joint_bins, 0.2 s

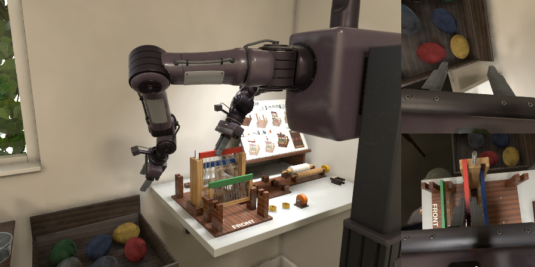R joints 83 11 -94 95 -52 -3 -99, 412 172 238, 0 54 -84, 100 0 0, 7. L joints 94 72 -131 103 -25 -34 5, 528 425 136, 57 23 -79, 82 -28 50, 70. Torso joints 805. Base. Camera -480 743 537, 85 -48 -21, -49 -87 0

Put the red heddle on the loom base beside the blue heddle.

120 127 121 122 137 124 120 1 128 128 128 128 128 128 128 162 128 128 128 128
